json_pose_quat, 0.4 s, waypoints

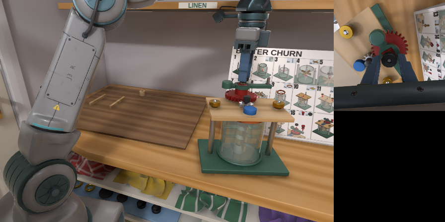R 352 -426 229, -1 0 -100, 95 -32 -1, 33. Base. Camera -259 -333 390, 89 17 -42, 19 -98 0
{"arm": {"position": [0.352, -0.426, 0.229], "rotation": [0.002, -0.814, -0.581, 0.005], "gripper": 0.033}, "base": [0.000, 0.000, 0.000]}

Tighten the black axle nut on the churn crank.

{"arm": {"position": [0.352, -0.426, 0.228], "rotation": [0.000, -0.777, -0.630, 0.005], "gripper": 0.017}}
